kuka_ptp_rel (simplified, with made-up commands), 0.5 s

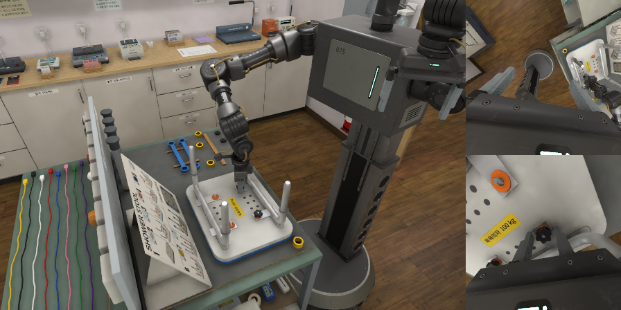R joints 74 21 -107 99 -70 -18 18, 450 -155 60, 0 0 -100, -53 -85 0, 41. L joints 160 45 -107 136 -79 58 -141, 302 281 557, 0 0 -100, 64 -76 0, 110. Torso joints 852. Base. Camera 937 553 876, -43 -67 -61, -84 54 -1

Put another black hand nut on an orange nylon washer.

R: PTP_REL {A1 9.24, A2 -0.10, A3 -2.29, A4 6.16, A5 -0.89, A6 6.48, A7 -1.23}
R: GRIP(44.0)
